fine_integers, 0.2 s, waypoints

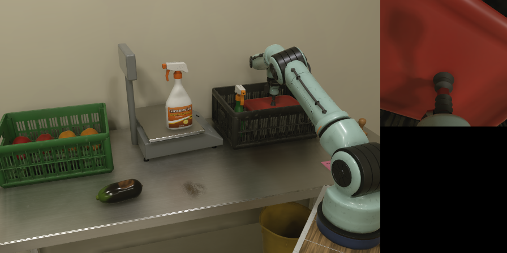R 689 -655 122, 0 0 -100, 6 100 0, 0. Camera 220 828 777, 46 -76 -45, -86 -51 -2
68910,-65459,12193,-1018,-31353,73,0

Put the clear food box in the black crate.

68932,-65433,11775,-1016,-31357,74,0
